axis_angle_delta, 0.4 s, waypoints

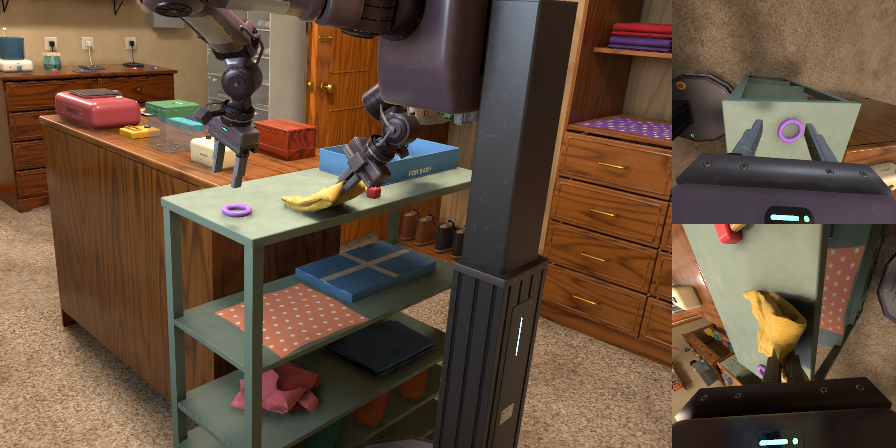R 316 8 960, 62 20 -75, -77 0 -64, 7. L 405 260 1013, 26 0 -97, 97 0 26, 60. Base. Camera -659 1026 1362, 66 -68 -33, -71 -71 5

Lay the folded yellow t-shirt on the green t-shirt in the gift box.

right position: 7.0 -0.4 10.5; rotation: 0.00 1.00 -0.01 27.7; gripper: 0.6
left position: 0.0 0.0 0.0
